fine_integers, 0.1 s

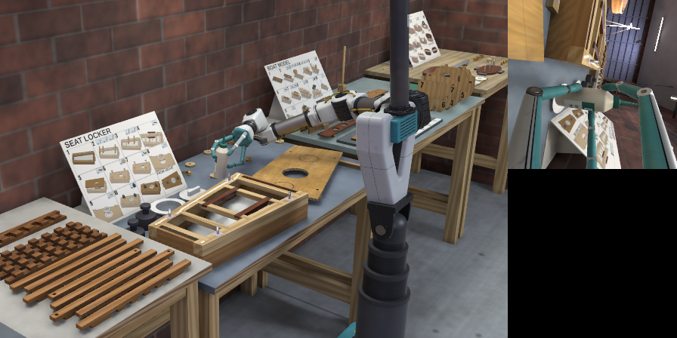R 642 0 126, -24 95 -20, 31 27 91, 52, tips 0 -31 198, 24 14 198, -34 17 200. Base. Camera -725 1713 971, 54 -75 -37, -81 -59 1
64229,2,12633,-1388,-21632,-16936,5193,0,-3084,19825,2432,1402,19827,-3404,1731,19957,0,0,0

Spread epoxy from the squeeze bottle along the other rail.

58815,1023,16137,4489,-24100,-19341,3692,0,-2404,19771,1747,961,19632,-1686,1023,19660,1,8,1
